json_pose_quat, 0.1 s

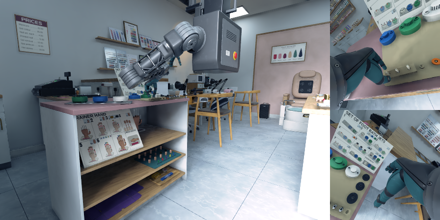R 542 -333 1101, 0 0 -100, 100 0 0, 96, tips 15 -12 123, 21 106 124, 4 106 125, -13 107 122. L 450 75 840, -1 1 -100, -97 -25 1, 13, tips 15 -27 125, 16 -67 126, 6 -43 74, -10 -40 66. Base. Camera -437 950 916, 65 -75 -15, -76 -65 0
{"right": {"position": [0.542, -0.333, 1.101], "rotation": [0.000, 0.707, 0.707, 0.000], "gripper": 0.096, "thumb": [0.015, -0.012, 0.123], "index": [0.021, 0.106, 0.124], "middle": [0.004, 0.106, 0.125], "ring": [-0.013, 0.107, 0.122]}, "left": {"position": [0.450, 0.075, 0.840], "rotation": [0.001, 0.792, -0.611, -0.006], "gripper": 0.013, "thumb": [0.015, -0.027, 0.125], "index": [0.016, -0.067, 0.126], "middle": [0.006, -0.043, 0.074], "ring": [-0.010, -0.040, 0.066]}, "base": [0.000, 0.000, 0.000]}

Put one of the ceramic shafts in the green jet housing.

{"left": {"gripper": 0.008, "thumb": [0.015, -0.033, 0.125], "index": [0.016, -0.061, 0.126], "middle": [0.006, -0.044, 0.075]}}
